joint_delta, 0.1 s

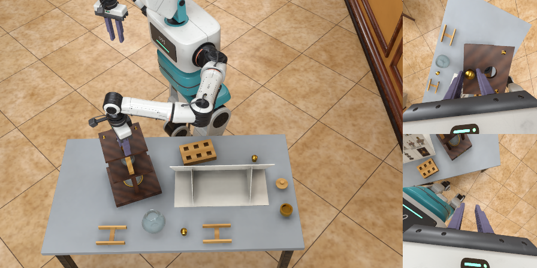R joints 145 39 -99 113 -41 98 40, 290 -141 505, 0 0 -100, 56 -83 0, 32. L joints 103 47 -88 84 -82 101 33, 517 287 356, 1 -1 -100, -8 -100 1, 40. Torso joints 397. Base. Camera 806 1252 1655, -34 -51 -79, -81 58 -2

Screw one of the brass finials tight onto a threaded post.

L500500500500500500499460 B500500500
